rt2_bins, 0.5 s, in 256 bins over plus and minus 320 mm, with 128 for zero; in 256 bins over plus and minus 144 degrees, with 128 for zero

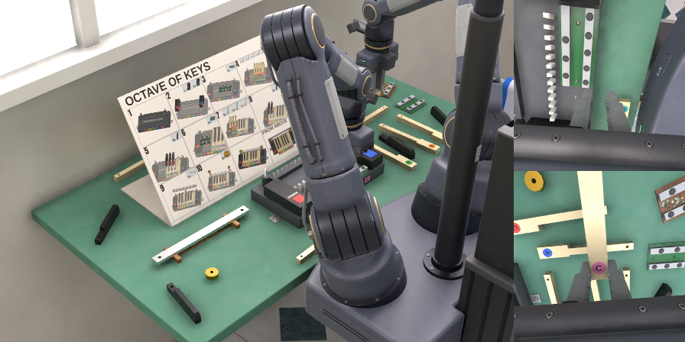R 458 -374 89, 0 0 -100, 1 -100 0, 21. L 280 -55 95, 0 0 -100, -100 -2 0, 18. Base. Camera -619 1057 1132, 59 -55 -59, -70 -72 -2

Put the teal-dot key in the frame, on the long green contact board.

0 90 176 137 128 128 128 230 108 175 125 128 128 129 198 128 128 128
